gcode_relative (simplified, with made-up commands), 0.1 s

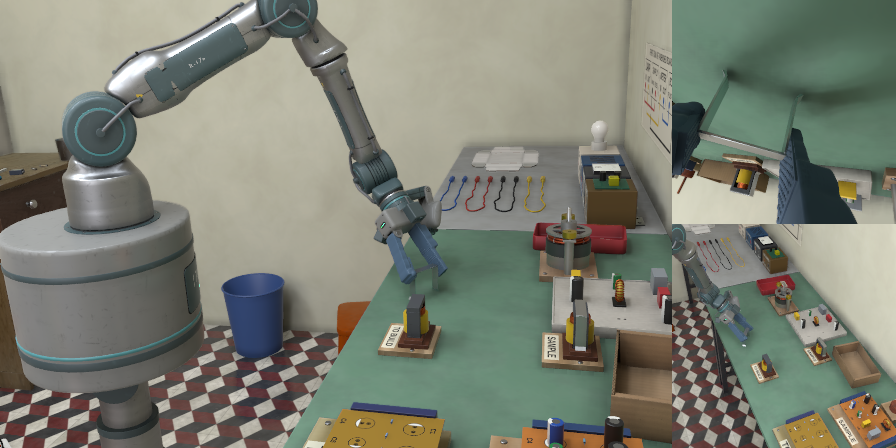R 643 -33 51, 36 -62 -70, 86 50 0, 65. Camera 294 -1305 540, 11 95 -28, 99 -14 -6

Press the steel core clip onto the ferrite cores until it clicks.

G91 G1 X-3.1 Y-6.3 Z12.1 A-0.1 B0.0 C1.5 S51.8
